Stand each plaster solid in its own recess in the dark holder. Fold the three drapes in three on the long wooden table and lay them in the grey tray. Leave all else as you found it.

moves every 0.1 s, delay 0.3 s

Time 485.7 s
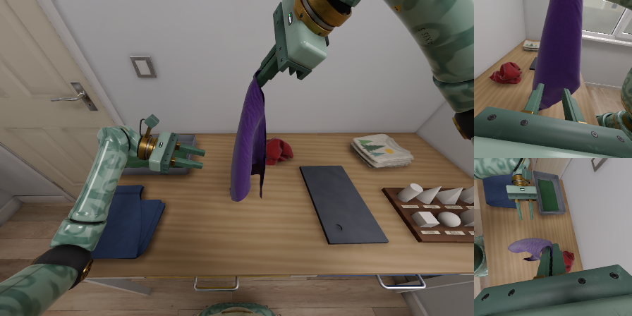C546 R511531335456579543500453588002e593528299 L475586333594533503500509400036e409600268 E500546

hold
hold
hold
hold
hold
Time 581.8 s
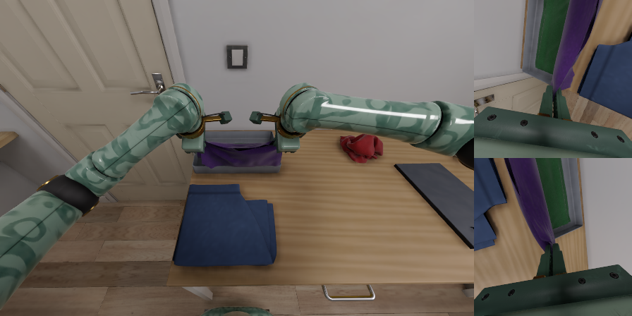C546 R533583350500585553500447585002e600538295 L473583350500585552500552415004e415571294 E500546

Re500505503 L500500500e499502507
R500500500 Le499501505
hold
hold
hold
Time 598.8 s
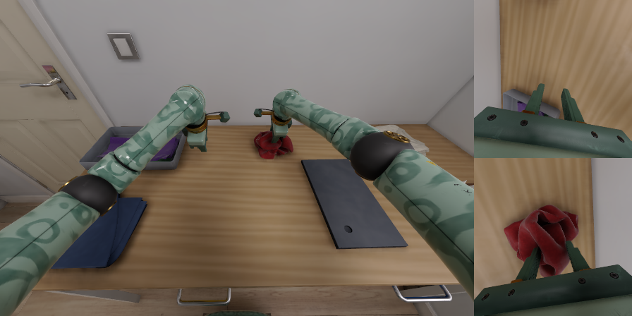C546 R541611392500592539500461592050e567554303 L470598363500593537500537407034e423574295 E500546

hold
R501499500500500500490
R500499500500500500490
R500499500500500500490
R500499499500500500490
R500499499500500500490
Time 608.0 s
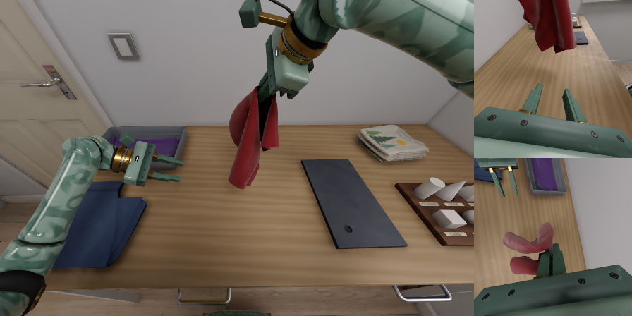C546 R511540338465582545499452588003e595520294 L458594327589544513501526403040e395597254 E500546

R494491490 L499499494499501496500
R498495494500499501500 L500499497
hold
hold
R500500500 L500500499
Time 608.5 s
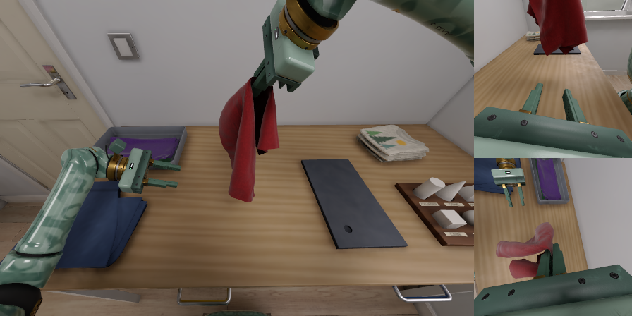C546 R508534331461581544499452588003e595516293 L457593323593535510501525403040e395599251 E500546

hold
R500495499e500495498 L500495499e494492499
R500487498e500485495 L500487499e486478499
R500478497501500500500e500477492 L500479498e483466498
R500473497e499473491 L500474498501500500500e485462499
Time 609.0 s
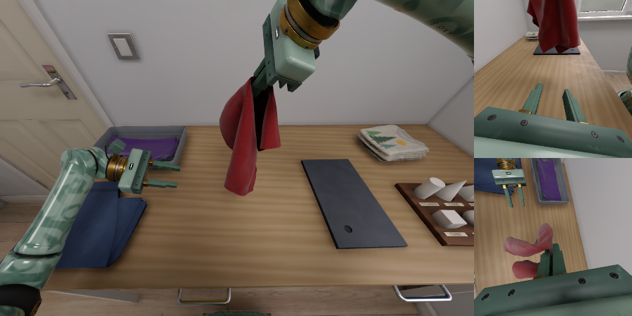C546 R508534331461581544499452588003e595516293 L457593323593535509500525403040e394598250 E500546

R500473499e499473492 L500473499e489464499
R500476500e498475493 L500476500e493468500
R500479500e499479494 L500479500e496472499
R500480500e499480495 L500480500e497473499
R500483501e499482495 L500483500e499474499
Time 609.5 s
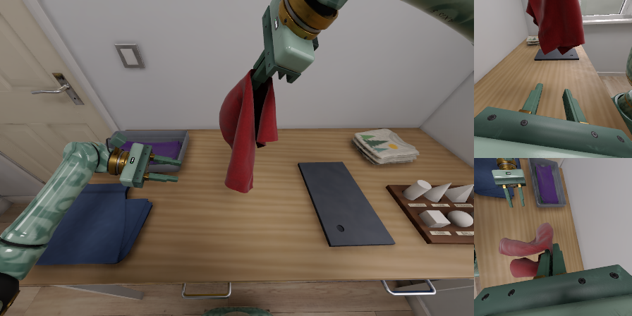C546 R508532335461581544499451587003e594514293 L458591328593535510500526403040e387591255 E500546

R500489501e500486496 L500489500499500500500e500479498
R500497501 L500496500e500489499
R500501500499500500500 Le499497500
hold
hold
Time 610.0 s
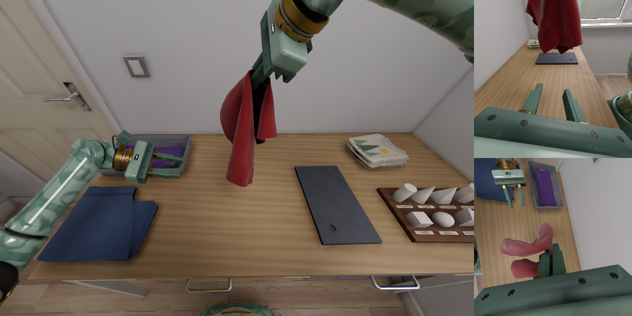C546 R508535339461581544499451587003e594515295 L458594332593535509500525403040e387589258 E500546

hold
L500499499
hold
R500499500
hold
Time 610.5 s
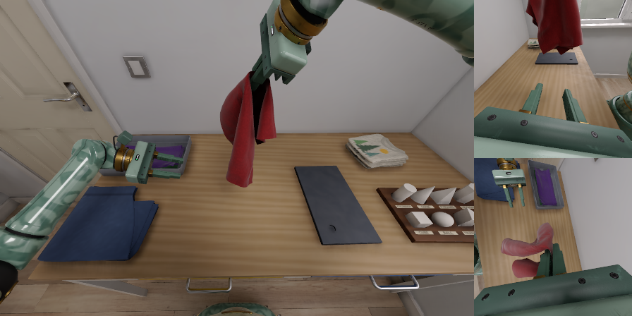C546 R508535339461581544499452588003e594515295 L458594332593535509500525403040e387589258 E500546

hold
hold
hold
hold
hold
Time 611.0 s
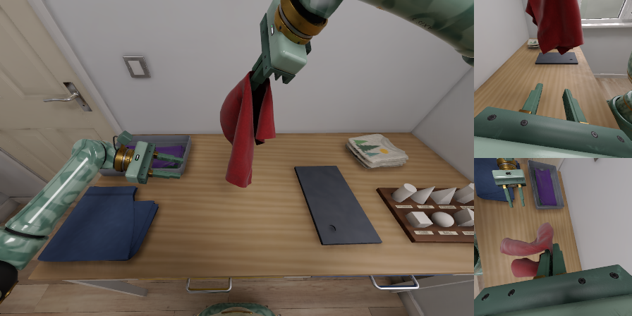C546 R508535339461581544499452588003e594515295 L458594332593535509500525403040e387589258 E500546

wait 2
R499498500500502500500 L502499500502499498500
R498495502500503500500 L505498501505497495500
R496493503500504500500 L509498502507495493500
R495491504500506500500 L512497503509493492500
R495491504501507500500 L512497504511492491500
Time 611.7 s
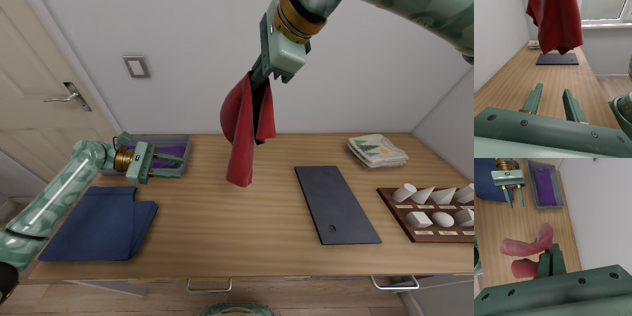C546 R507534340462581545501452588003e593514295 L458594332594532512503528404040e388591256 E500546

R495491505501507500500 L512497504511492490500
R495491505500506500500 L512497504511492490500
R495490505500506500500 L512496504510492491500
R495491504501506500500 L511496503510492491500
R494491504501507500500 L511496503511493491503
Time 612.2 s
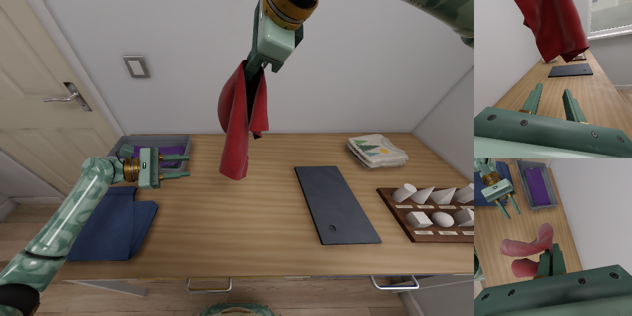C546 R504530342467581549511452587003e587509296 L464593334595513529521543412040e397602249 E500546

R495491505500507501500 L511497503511492491500
R495490505500507501500 L510496503510492490500
R495491505500506500500 L510496502510492490500
R494490504501506500500 L511496503511492491500
R495490504501507500500 L510496503511492491500
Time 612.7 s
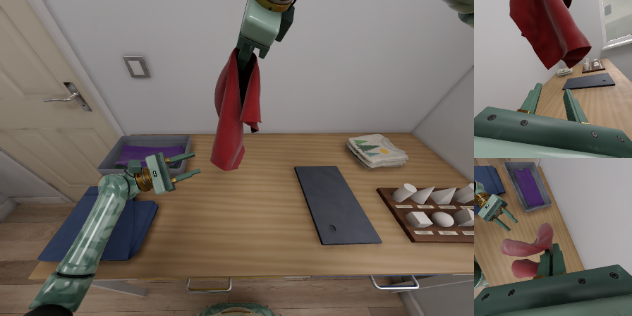C546 R502525345473581552522452585003e582504295 L470591336590491543541553426043e412611242 E500546

R495491505500507500500 L510496502510493491500
R495491505500506500500 L510497502510493491500
R495492504500506500500 L509497502510493491500
R497494502 L506498501507495494500e516501497
Le494499499
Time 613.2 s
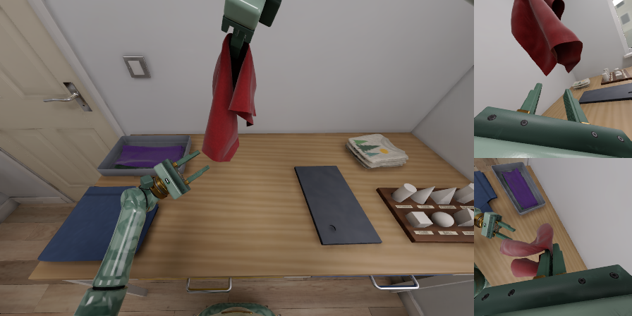C546 R499521348479581555531452582003e575499294 L475589337580468550559557443043e431616237 E500546

R499498500501501500500 L501499500501499499500e489499500
R497496502500503500500 L504498500504497496500e511501499
R496493504500505500500 L507497501508494493500
R496492504500505500500 L509497501509494492500
R496493503500505500500 L507497501508495493500
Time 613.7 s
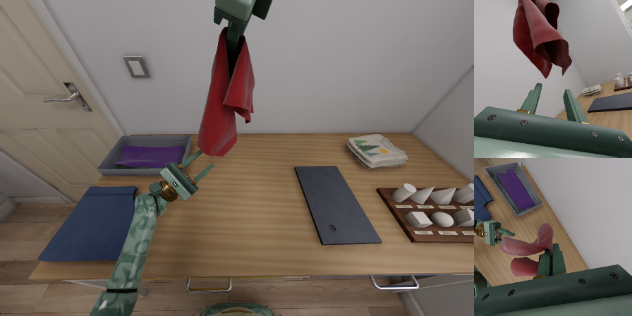C546 R497519349482581556535452580003e572497294 L478589338574457552567557452043e436617237 E500546

R497494502500504500500 L505498500506496495500
R498496501 L503499500504497496500e508499501
R499497500501501500500 L502499500
hold
hold
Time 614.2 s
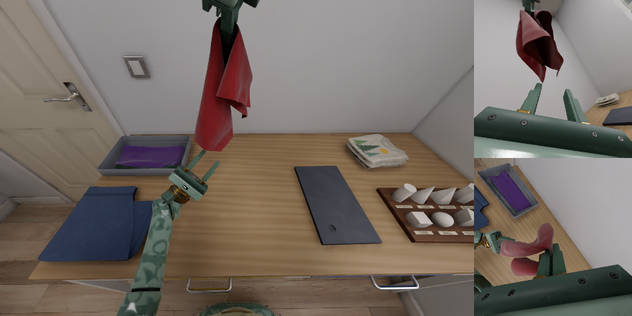C546 R496516351486581557541452578003e566495293 L481588338564443552577554465043e447616237 E500546

hold
hold
hold
hold
hold
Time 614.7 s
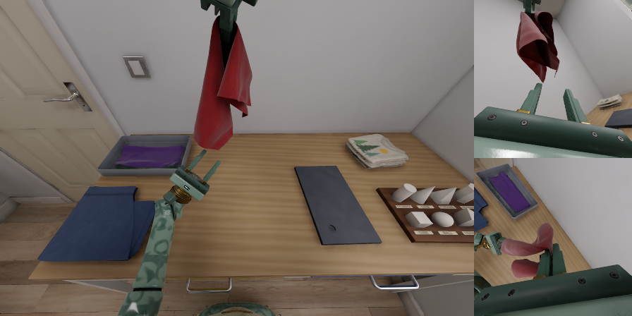C546 R495516351487581558541452577003e566495293 L481588338563443552577554466043e447616237 E500546

hold
hold
hold
hold
hold
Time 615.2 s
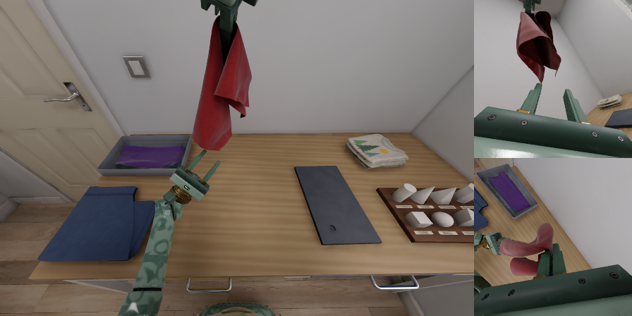C546 R495516351487581558541452577003e566495293 L481588338563443552577554466043e447616237 E500546

hold
hold
hold
hold
hold
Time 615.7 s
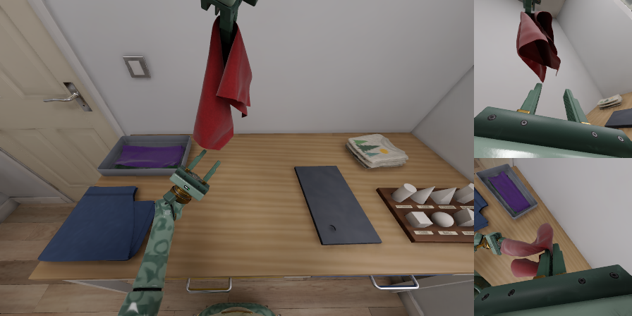C546 R495516351487581558541452577003e566495293 L481588338563443552577554466043e447616237 E500546

hold
hold
hold
hold
hold
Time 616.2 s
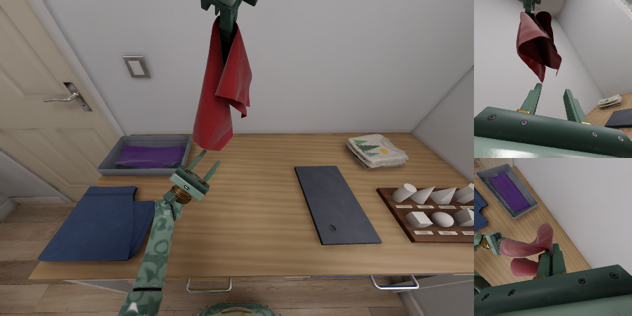C546 R495516351487581558541452577003e566495293 L481588338563443552577554466043e447616237 E500546

hold
hold
L503496500501500500500
L506493501e498500503
L510489502502501499500e498500506
L512487502503502499500
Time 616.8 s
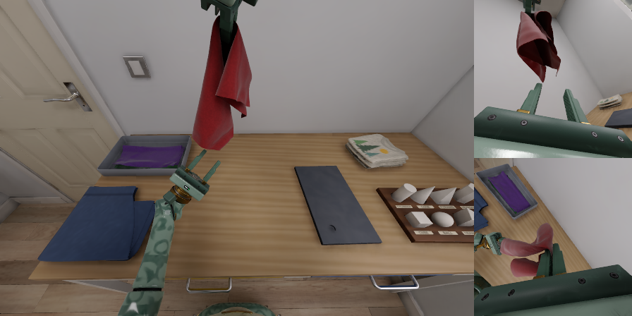C546 R495516351487581558541452577003e566495293 L481588338563442552577554466043e447616237 E500546

L513485503503502499500e502498510
L514485502503502499497e502498509
L514485502503502499500
L513486503502502498500
L511487503502502499500
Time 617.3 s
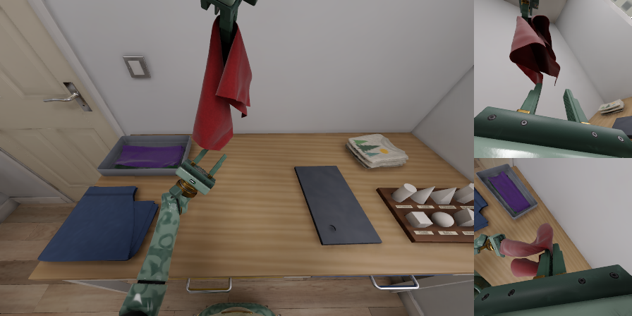C546 R495516351487581558541452577003e566495293 L487581340564439547577554466041e447616241 E500546

L510489502502502499500e499498508
L508491501
L505494500501501500500
L502496500501500500500
L501499500
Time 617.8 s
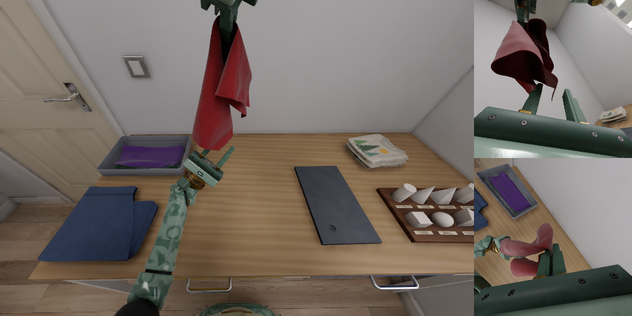C546 R495516351487581558541452577003e566495293 L493575341564436543577554465040e449615246 E500546

hold
L500500499500500500492
hold
hold
hold
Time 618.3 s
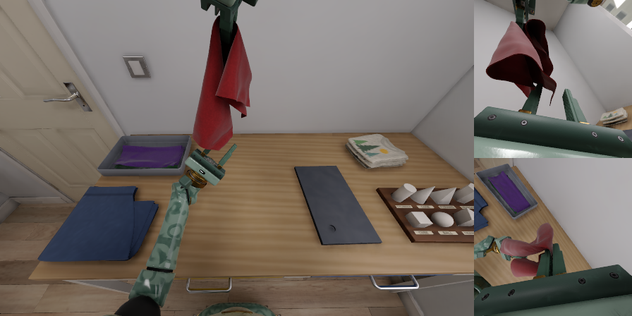C546 R495516351487581558541452577003e566495293 L494574341564436542577554466040e450614246 E500546

hold
hold
L500499500500500500488
hold
L500499500500500500490
L500500499
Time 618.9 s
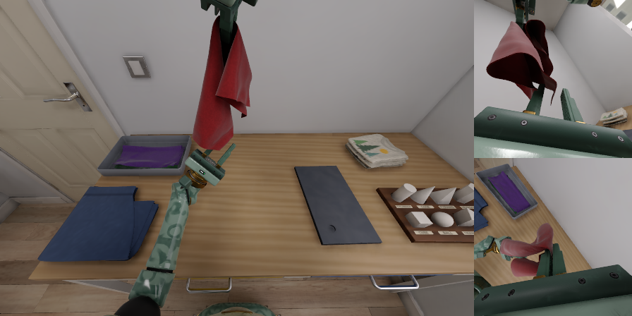C546 R495516351487581558541452577003e566495293 L494574341564436542577554466021e449614246 E500546

hold
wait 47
L500499500500500500495
L500499500500500500495
hold
L500500499
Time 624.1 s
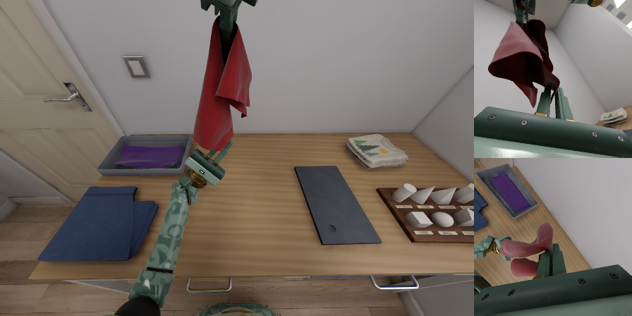C546 R495516351487581558541452577003e566495293 L494574341564436542577554466010e449614246 E500546

hold
hold
hold
hold
hold
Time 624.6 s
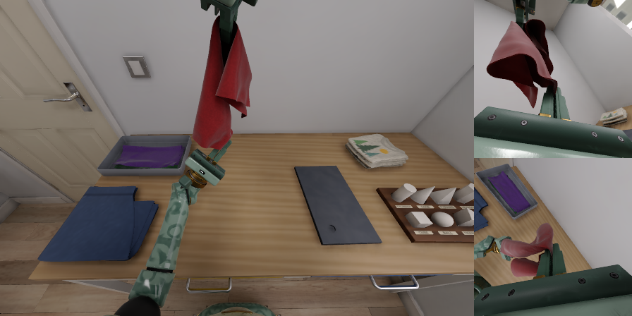C546 R495516351487581558541452577003e566495293 L494574342564436542577554466002e449614246 E500546

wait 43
R504502499500499501500 L496498499498500502500
R508504499499498502500 L492497498496499505500
R512507498499496503500 L488495497494498509500
R514509497499495504500 L486494497492498511500
R516510497499494505500 L484493497491497513500
R516511498499494505500 L483493497491497514500
